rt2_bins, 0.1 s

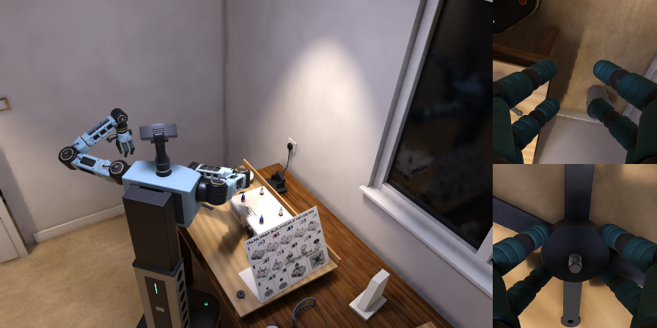R 391 18 99, 0 1 -100, -26 96 0, 37, tips 19 -26 130, 19 27 130, -19 27 130, -19 -26 130. L 331 373 399, 0 0 -100, 49 87 0, 28, tips 19 22 131, 19 -22 131, -19 -21 131, -19 21 131. Base. Camera -1129 -682 1607, 77 20 -60, 27 -96 3

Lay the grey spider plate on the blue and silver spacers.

0 128 127 139 128 128 128 204 128 128 128 128 128 128 128 128 128 128 128 128 128 128 128 128 128 128 191 128 128 128 128 128 128 128 128 128 128 128 128 128 128 128
